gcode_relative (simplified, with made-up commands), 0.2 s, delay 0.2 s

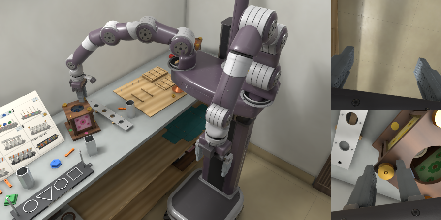R 341 -641 163, 0 -1 -100, 82 57 0, 33. L 389 207 332, 0 0 -100, 0 100 0, 94. Base. Camera 959 502 1108, -57 -50 -65, -66 75 -1

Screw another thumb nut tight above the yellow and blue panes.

T1 G91 G1 X0.3 Y-0.2 Z0.5 A0.1 B0.0 C25.3 S33.1
